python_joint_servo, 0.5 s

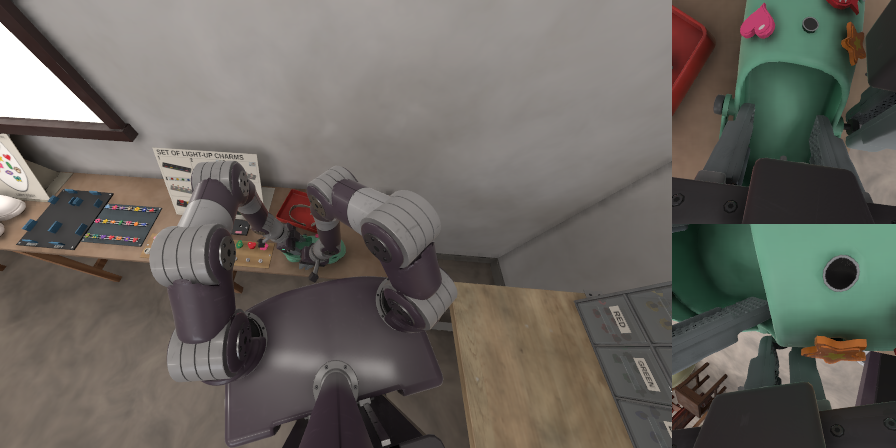R joints -29 35 65 84 -47 -30 87, 307 41 58, 8 46 -88, -18 -86 -47, 14. L joints -9 49 37 88 -103 -26 13, 381 40 68, -8 -42 -90, -98 18 0, 50. Torso joints 815. Base. Head -13 61. Camera 6 -14 893, 47 -11 -87, -23 -97 0
right.servo_j([-0.504, 0.607, 1.133, 1.461, -0.817, -0.530, 1.514])
right.gripper.move(0.014)
left.servo_j([-0.162, 0.862, 0.646, 1.537, -1.790, -0.455, 0.220])
left.gripper.move(0.050)
torso.move(0.815)
base.move(0.000, 0.000, 0.000)
head.move(-0.228, 1.063)

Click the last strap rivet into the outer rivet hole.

right.servo_j([-0.502, 0.567, 1.123, 1.497, -0.822, -0.520, 1.517])
right.gripper.move(0.000)
left.servo_j([-0.163, 0.863, 0.651, 1.533, -1.781, -0.452, 0.213])
left.gripper.move(0.051)
